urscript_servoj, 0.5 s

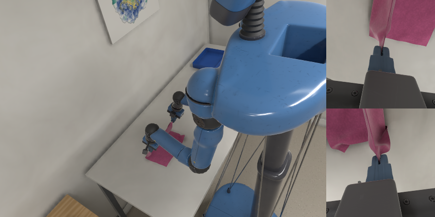R joints -10 6 90 -1 -78 -79, 532 -138 924, 30 3 -95, 95 -1 30, 2. L joints -12 5 90 -1 -78 -78, 528 125 923, 29 -4 -96, -96 0 -29, 2. Torso joints 838. Base. Camera -194 735 2086, 50 -54 -68, -82 -55 -16
servoj([-0.1799, 0.0968, 1.5659, -0.0219, -1.3585, -1.3856]) # right
rq_move(250) # right
servoj([-0.2111, 0.0929, 1.5697, -0.0238, -1.3618, -1.3624]) # left
rq_move(250) # left
set_torso([0.838])
set_base([0.000, 0.000, 0.0000])

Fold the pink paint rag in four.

servoj([-0.2010, 0.0212, 1.5404, -0.0270, -1.2720, -1.3613]) # right
rq_move(255) # right
servoj([-0.2362, -0.0016, 1.5645, -0.0297, -1.2797, -1.3357]) # left
rq_move(254) # left
set_base([0.000, 0.000, 0.0001])
